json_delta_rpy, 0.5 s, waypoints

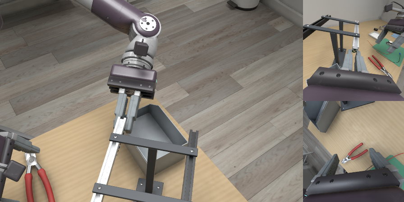R 495 -229 934, 22 35 -91, 28 -92 -29, 94. L 634 -78 971, 14 -93 -35, -99 -15 -2, 12. Camera 784 -414 1481, -18 62 -76, 94 33 5

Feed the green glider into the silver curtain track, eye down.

{"right": {"position": {"x": 0.1, "y": 0.1, "z": -0.1}, "rotation": {"roll": 0.0, "pitch": -0.1, "yaw": 0.0}}, "left": {"position": {"x": -0.1, "y": 2.3, "z": -0.3}, "grip": 0.29}}
